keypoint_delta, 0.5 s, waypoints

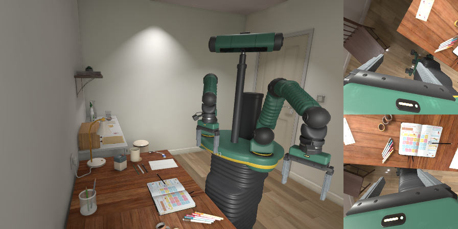R 196 390 960, 1 100 0, -62 1 78, 107. L 482 397 615, 0 100 0, -64 0 77, 110. Base. Camera 724, 0 22 98, 100 -2 0

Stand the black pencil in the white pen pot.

R426557566490484477582509490 L500500500500500500500499500 B500500500
